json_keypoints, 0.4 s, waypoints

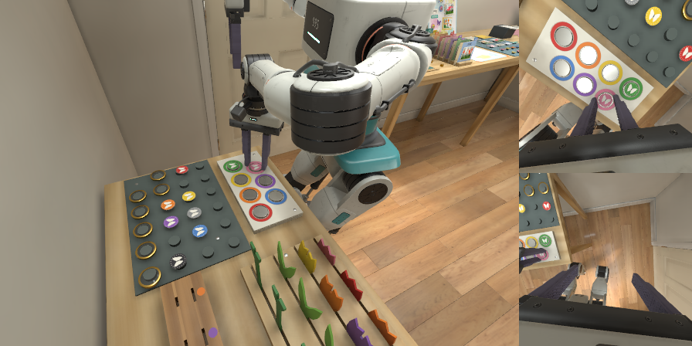R 348 -134 1030, 0 0 -100, 0 -100 0, 128. L 319 158 833, 0 0 -100, 89 -46 0, 39. Base. Camera 398 703 1285, -12 -74 -67, -99 14 2
{"right": {"points": [348.0, -134.6, 1150.2, 348.0, -60.4, 1030.3, 348.0, -208.4, 1030.0]}, "left": {"points": [319.0, 158.8, 953.4, 345.2, 145.0, 833.5, 293.0, 172.0, 833.4]}, "base": [0.0, 0.0, 0.000]}

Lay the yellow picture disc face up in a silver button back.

{"right": {"points": [347.5, -135.3, 1150.7, 347.5, -61.0, 1030.9, 347.4, -209.0, 1030.5]}, "left": {"points": [351.4, 174.0, 974.2, 379.1, 159.5, 854.3, 324.2, 187.9, 854.1]}, "base": [0.5, -0.2, -0.001]}
